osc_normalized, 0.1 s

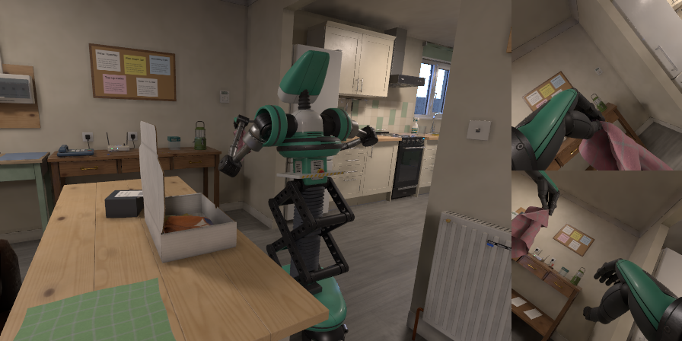R 501 -223 931, 83 30 -48, 45 16 88, 59, tips 15 10 124, 21 84 126, 4 84 125, -12 84 122, -28 85 109. L 591 86 1081, 65 -25 -71, -67 25 -70, 0, tips 12 -40 124, 22 -48 125, 3 -49 126, -13 -47 122, -27 -49 110. Base. Camera -1098 905 1205, 86 -47 -21, -48 -88 3

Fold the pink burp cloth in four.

[0.000, 0.000, 0.000, 0.000, 0.000, 0.000, -0.22, 0.000, 0.000, 0.000, 0.000, 0.000, 0.000, 0.000, 0.000, 0.000, 0.000, 0.000, 0.000, 0.000, 0.000, 0.000, 0.000, 0.000, 0.000, 0.000, 0.000, 0.000, 1.00, 0.000, 0.000, 0.000, 0.000, 0.000, 0.000, 0.000, 0.000, 0.000, 0.000, 0.000, 0.000, 0.000, 0.000, 0.000, 0.003, -0.001, 0.006]
